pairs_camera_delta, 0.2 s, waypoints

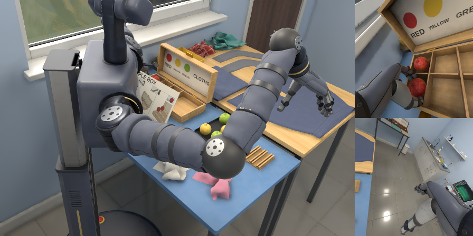R 343 -28 951, -7 80 60, 99 0 11, 96, tips 15 -12 123, 21 106 124, 4 106 125, -13 107 122, -28 104 102. L -188 -198 1925, -7 79 61, -20 58 -79, 55, tips 15 -11 124, 23 -81 125, 6 -81 126, -10 -41 60, -22 -41 54. Base. Camera 1061, 7 -80 -60

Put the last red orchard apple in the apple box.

R: position x=+0 y=+0 z=-1 | L: position x=+1 y=-8 z=-6 rotation rx=+0.1 ry=-0.1 rz=-0.1 grip=+1 thumb thumb_x=+0 thumb_y=+0 thumb_z=+0 index index_x=+0 index_y=-3 index_z=+0 middle middle_x=+0 middle_y=+0 middle_z=+0 ring ring_x=+0 ring_y=+0 ring_z=+0 little little_x=+0 little_y=+0 little_z=+0 | base forward=+0 left=+0 turn_left=+0.0
